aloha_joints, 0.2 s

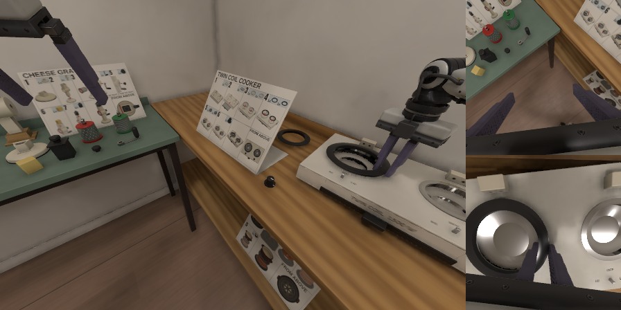R joints 106 26 -115 39 -68 91 58, 623 -332 88, -2 -2 -100, -75 -66 3, 22. L joints -6 118 41 101 109 -100 46, 407 424 315, 34 17 -93, 35 -94 -4, 128. Torso joints 325. Base. Head 13 37. Camera 154 20 428, 77 18 -61, 23 -97 0
[-0.100, 2.063, 0.712, 1.770, 1.898, -1.754, 0.801, 1.00, 1.844, 0.446, -2.012, 0.674, -1.190, 1.593, 1.017, 0.17, 0.325, 0.000, 0.000, 0.000, 0.229, 0.652]

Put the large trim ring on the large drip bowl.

[-0.099, 2.063, 0.712, 1.771, 1.899, -1.754, 0.802, 1.00, 1.854, 0.505, -2.005, 0.765, -1.191, 1.550, 1.046, 0.00, 0.325, 0.000, 0.000, 0.000, 0.229, 0.652]
